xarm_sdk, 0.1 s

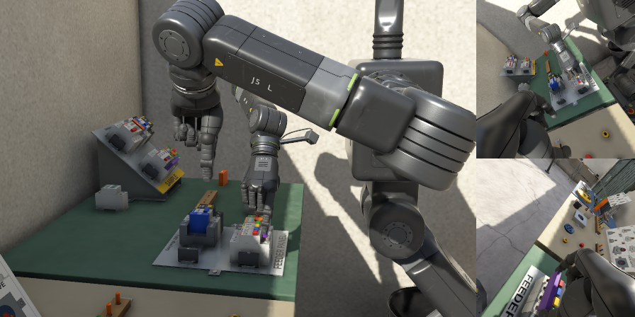R 248 162 97, 0 0 -100, 0 100 0, 44, tips 15 6 124, 14 86 125, 6 45 63, -10 43 55, -22 42 50. L 313 435 284, 0 -1 -100, -17 99 -1, 33, tips 15 -13 124, 15 -79 125, 7 -43 74, -10 -41 66, -21 -39 60. Base. Camera 159 1099 458, 16 -96 -23, -99 -16 1
right.set_servo_cartesian([248.1, 161.5, 97.2, -179.9, 0.2, -179.9])
right.set_gripper_position(390)
right.move_thumb(15.5, 6.4, 124.4)
right.move_index(14.4, 86.0, 125.3)
right.move_middle(6.4, 44.9, 62.8)
right.move_ring(-10.5, 43.4, 55.4)
right.move_little(-22.1, 42.0, 50.3)
left.set_servo_cartesian([313.2, 434.6, 283.7, -179.7, -0.1, -170.2])
left.set_gripper_position(294)
left.move_thumb(15.2, -13.2, 124.5)
left.move_index(14.8, -79.4, 125.0)
left.move_middle(6.6, -43.3, 73.8)
left.move_ring(-9.8, -40.7, 66.3)
left.move_little(-21.1, -39.5, 59.7)
base.move(0.0, 0.0, 0.0)

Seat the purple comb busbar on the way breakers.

right.set_servo_cartesian([248.1, 161.8, 96.5, -179.9, 0.2, -179.6])
right.set_gripper_position(257)
right.move_thumb(16.1, 21.4, 123.6)
right.move_index(15.5, 71.5, 124.7)
right.move_middle(6.4, 44.9, 62.7)
right.move_ring(-10.3, 42.9, 55.6)
right.move_little(-21.7, 41.9, 50.3)
left.set_servo_cartesian([312.9, 435.1, 283.4, -179.7, -0.2, -170.2])
left.set_gripper_position(296)
left.move_thumb(15.2, -13.4, 124.5)
left.move_index(14.8, -79.1, 125.0)
left.move_middle(6.6, -43.3, 74.0)
left.move_ring(-9.8, -40.7, 65.7)
left.move_little(-21.7, -39.6, 59.2)
base.move(0.0, -0.1, 0.0)
